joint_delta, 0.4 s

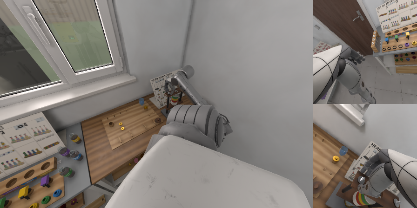R joints -28 38 52 124 48 -85 12, 256 -711 277, 1 -2 -100, 84 -54 2, 33, tips 15 26 134, 26 75 136, 7 75 135, -11 43 71. L joints -3 56 28 134 61 -96 22, 451 510 372, 0 0 -100, -100 0 0, 104, tips 9 10 133, 25 -112 135, 6 -113 135, -11 -113 131. Torso joints 812. Base. Head -66 44. Camera 85 -75 774, 29 -66 -70, -91 -40 0

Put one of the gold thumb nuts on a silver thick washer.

R521530480537500463550507t499496500i500502500m500503500r500500500 B500500500
